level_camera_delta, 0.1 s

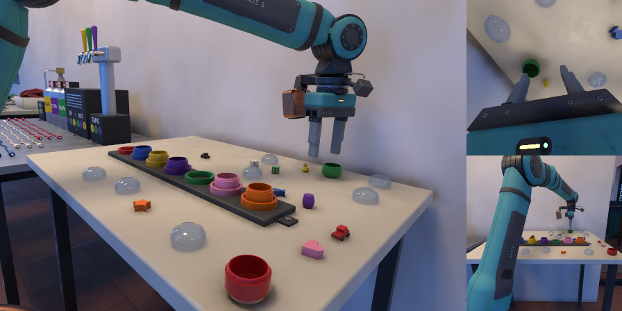R 204 125 603, 0 100 0, -84 0 -55, 62. Camera 191, 1 23 97, 100 -4 0

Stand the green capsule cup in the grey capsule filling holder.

R526512516500494500500
